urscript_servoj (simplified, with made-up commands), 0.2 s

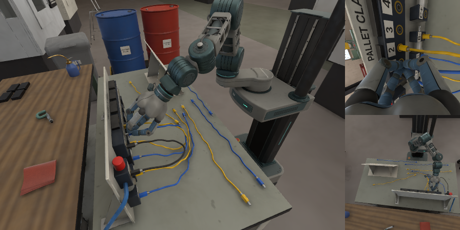R joints 17 -60 29 92 33 19 -113, 735 205 221, 73 -1 -69, -48 71 -51, 5, tips 0 -9 157, 14 0 155, 0 16 154, -7 0 157. Torso joints 583. Base. Camera 692 653 632, -18 -74 -65, -96 28 -6
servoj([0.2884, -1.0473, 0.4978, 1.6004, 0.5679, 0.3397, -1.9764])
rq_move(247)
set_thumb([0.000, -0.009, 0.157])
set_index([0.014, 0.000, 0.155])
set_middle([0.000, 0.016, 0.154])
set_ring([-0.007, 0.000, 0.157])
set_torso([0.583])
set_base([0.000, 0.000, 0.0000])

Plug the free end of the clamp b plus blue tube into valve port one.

servoj([0.2889, -1.0431, 0.5033, 1.5942, 0.5691, 0.3280, -1.9763])
rq_move(255)
set_thumb([0.000, 0.015, 0.139])
set_index([-0.017, 0.000, 0.132])
set_middle([0.000, -0.014, 0.133])
set_ring([0.029, 0.000, 0.127])
set_base([0.000, 0.000, 0.0001])
